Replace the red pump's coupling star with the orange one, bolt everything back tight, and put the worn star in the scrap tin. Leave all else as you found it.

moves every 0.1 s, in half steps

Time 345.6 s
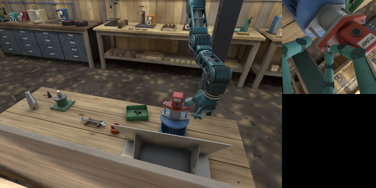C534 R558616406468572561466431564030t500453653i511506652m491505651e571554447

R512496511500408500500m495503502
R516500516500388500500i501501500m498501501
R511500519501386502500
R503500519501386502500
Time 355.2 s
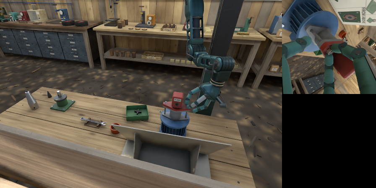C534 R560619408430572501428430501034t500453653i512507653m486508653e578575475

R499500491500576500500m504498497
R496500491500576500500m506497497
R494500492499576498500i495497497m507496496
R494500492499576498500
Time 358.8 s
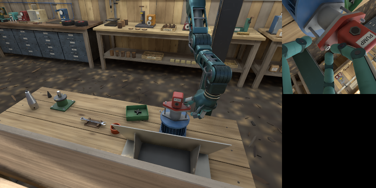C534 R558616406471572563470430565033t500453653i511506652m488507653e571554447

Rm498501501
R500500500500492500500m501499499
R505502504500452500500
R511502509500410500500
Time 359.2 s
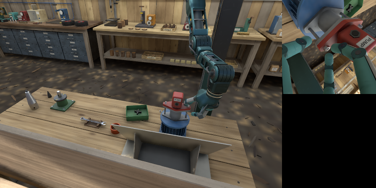C534 R558616407457572555455431557033t500453653i512507652m488507652e573556449

R516500516500388500500
R512498518500386500500
R505500518500386500500
R498502518500386500500
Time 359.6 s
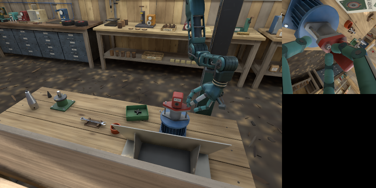C534 R560616409431572503428431504033t500453653i512507652m488507652e578572469

R494504516501386502500
R494506513501394502500
R497512507501432502500
R500514500500480500500
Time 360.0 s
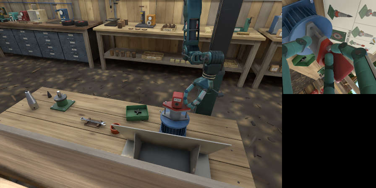C534 R559618410441572463439431463033t500453653i512507652m488507652e575580488

R503510493500528500500
R505508489503562501500
R503504486503576501500i497498499
R501502487500576500500i494497498
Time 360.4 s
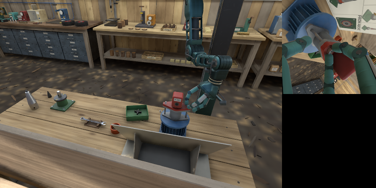C534 R560619409432572487430430486035t500453653i514508653m487508653e577577479

R501500490499576498500i494496497m502499500
R499500491499576498500i494496497m504498499
R496500491500576500500m506496499
R494502492500576500500m508496498
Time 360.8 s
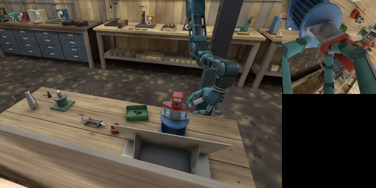C534 R559619408435571525433430526034t500453653i512507652m486508653e578568463

R494502492499576498500i494497497m508495497
R493502493499576498500m509495495
R491502494499578498500i495497497m507496496
R491500494497572499500m505497497
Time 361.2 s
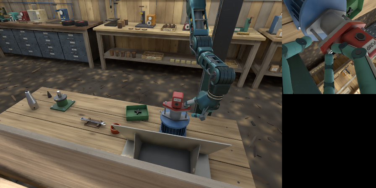C534 R559619407459571557458430558034t500453653i512507652m488507653e574557450

R493490497497544499500
R499482498500506500500
R507486503500454500500i502501502m500500499
R512494511500410500500i504502503
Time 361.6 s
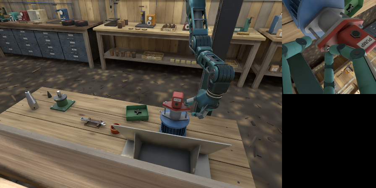C534 R558616406463572559461431561028t500453653i508505650m491505651e573556449

R514498517500388500500i504502502
R509498518500384500500
R505500518500384500500
R499502517501386502500
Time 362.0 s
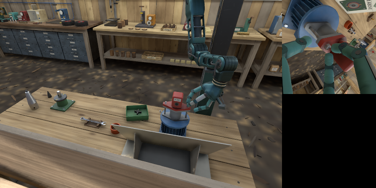C534 R560616409431572503428431504033t500453653i512507652m488507652e578572469

R495504518501386502500
R493508514501394502500
R497512509500434500500
R501514502500480500500
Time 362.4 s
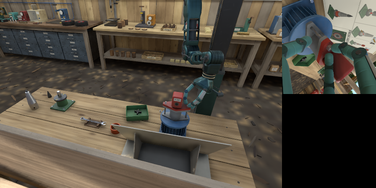C534 R559618411442572462439431462033t500453653i513507653m488507652e575580489

R504512492501528502500
R506508487503560501500i499499500
R503504486502576499500i496498499
R501502487500578500500i494496498
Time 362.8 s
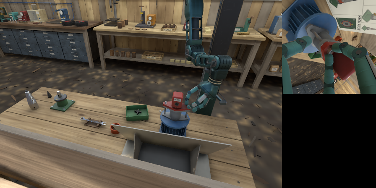C534 R560619409432572486429430486035t500453653i513508653m487508653e577577479

R501502490500576500500i493496497m502499500
R499500491499576498500m504498500
R497500492499576498500m506497499
R494502492500576500500m508496498
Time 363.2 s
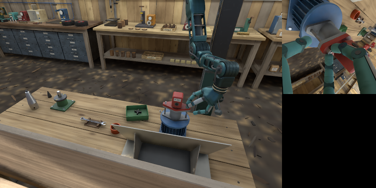C534 R559619408435572525433430526034t500453653i512507653m486508654e578568463

R494502492500576500500m509495496
R493502493499576498500i495497497
R491502494499578498500m507496496
R491500494499572498500i495497497m505497497
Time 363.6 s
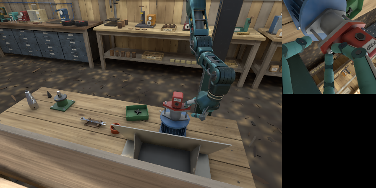C534 R559619407463571559462430561033t500453653i512507652m488507654e574557450

R493490497497544499500m503498497
R497482499497516499500
R501486502i503501502m500500499
Rm498501501
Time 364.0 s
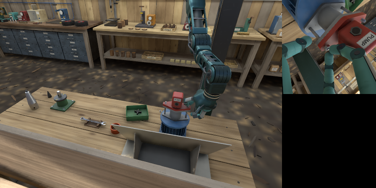C534 R558616407472572563470431566030t500453653i510506651m490506651e571554448

R500498500i504502502
hold
hold
hold
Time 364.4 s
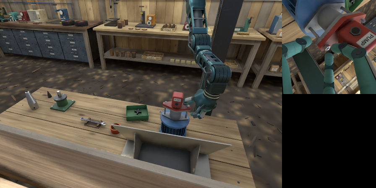C534 R558616407471572563470431566033t500453653i512507652m488507652e571554447

R508500504500452500500
R514500510500404500500
R516500516501386502500
R509500518501386502500
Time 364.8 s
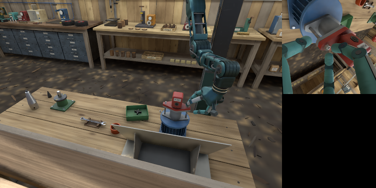C534 R560616408438572532436431534033t500453653i512507652m488507652e577565458

R503500519500386500500
R499502517500386500500
R496504515501386502500
R493508514501394502500
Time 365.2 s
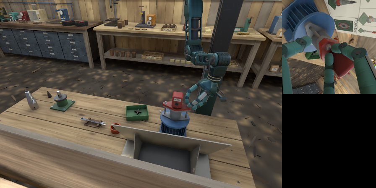C534 R559617410435572475433431474033t500453653i512507652m488507652e577577481

R497512509501434502500
R500514500501480502500
R503512491500528500500
R504508488502560499500i498499500
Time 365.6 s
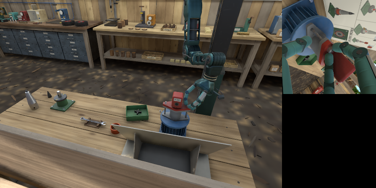C534 R559619410436572471434430472035t500453653i514508653m488507652e576579487

R504504488502576499500i495497499
R502502489502578499500i494496498
R501502490500578500500i494496497m502499500
R499502491500578500500i494496496m504498499
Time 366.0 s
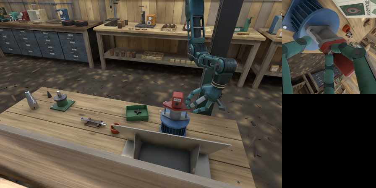C534 R560619408430572506429430506035t500453653i512507653m486508653e578573471

R497502492500578500500m506497498
R494502492499578498500i495497497m508495497
R494502492499578498500i496498498m509495496
R493502493499576498500i497498498m509495495
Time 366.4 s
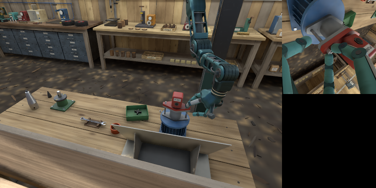C534 R559619407448571546447430548034t500453653i512507652m487507653e577563456

R491502494499576498500
R491500494499572498500i497498499
R492490496500544500500i496497499
R496480498500508500500i495497499m506497496
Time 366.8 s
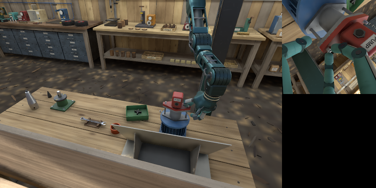C534 R558618407471571564470430565032t500453653i512507652m490506652e571553447

R505484504497454499500
R512494511497408499500i502501501m492504504
R516500516500388500500i503502501m493504504
R511500517501384502500m495503503
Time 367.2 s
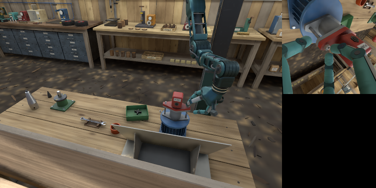C534 R560616408439572532436431534032t500454653i511506652m488507653e577565459

R504500517501386502500
R499502517501386502500
R495504518500384500500
R493506514500394500500
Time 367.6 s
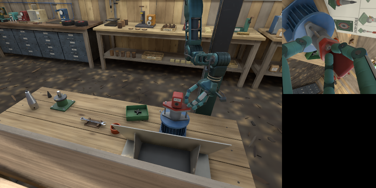C534 R559617410433572481430431481033t500453653i512507652m487507653e577578481

R497512509501434502500
R502516499501480502500
R503512491501528502500
R504508488503560501500
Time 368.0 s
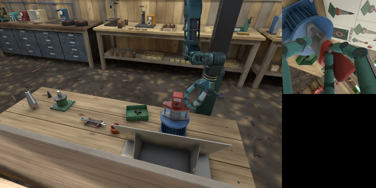C534 R559619410436572471434430471035t500453653i514508653m487507653e576579487

R504504488502576499500i497498499
R502502489502578499500i495497498m501499500
R501502490500578500500i494497498m503498499
R499502491499576498500i494496498m505497498
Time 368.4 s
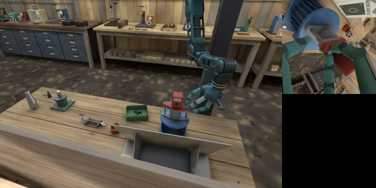C534 R560619408430571506429430506035t500453653i512507653m486508653e578573471

R497502492499576498500i494497498m507496497
R494502492500578500500i494497497m508495496
R492502491500578500500m508495496
R490502492499576498500
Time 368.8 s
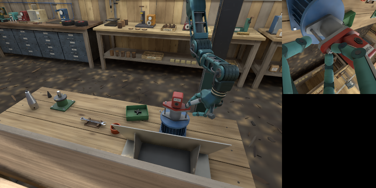C534 R559619407448571547447430548033t500453653i512507652m488507653e577563456

R491502494499576498500i495497497m508495496
R491500494499572498500m508495495
R493490497499544498500i496498497
R497482499
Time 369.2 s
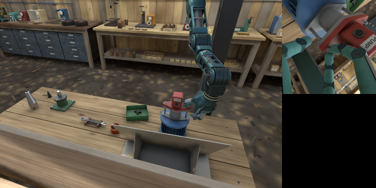C534 R558617407471572564470430565028t500453653i509505650m492505650e571553447

R500486500498502501500
Ri503502503m492504505
Rm493504504
hold
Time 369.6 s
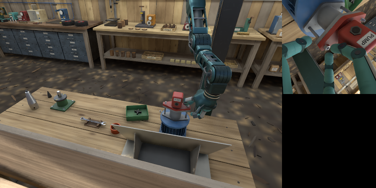C534 R558616407471572563471430565032t500454653i511507652m488507653e571554447

Rm499501500
hold
R504500502500474500500
R509500506500428500500
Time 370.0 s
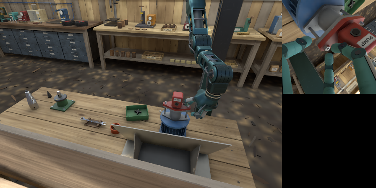C534 R558616407467572561466431563033t500453653i512507653m488507652e572555448

R513500513500396500500
R511498517500386500500
R508498519500386500500
R502500518501386502500
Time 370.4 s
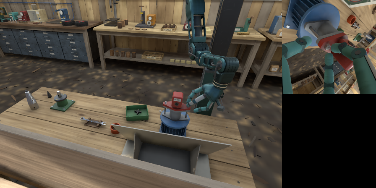C534 R560616408433572518430431520033t500453653i512507653m488507652e578570467

R497504517501386502500
R494506516501386502500
R496510512501410502500
R499514506500456500500
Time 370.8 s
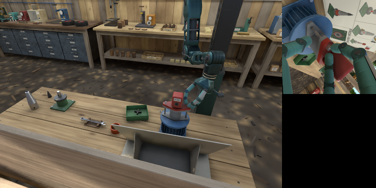C534 R559617410440572465438430465033t500453653i512507653m488507652e575580488

R502514496500506500500
R503510491503548501500i500500499
R503508486503570501500
R503504486502578499500i496497497
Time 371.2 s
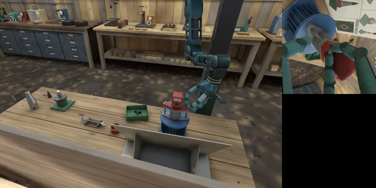C534 R559619409433572481431430481035t500453653i514508653m487508653e577577481

R502502489502578499500i494497497m502499500
R501502490499578498500i494497498m504498500
R499502491499578498500m505497499
R497502492500578500500i495497500m507496498
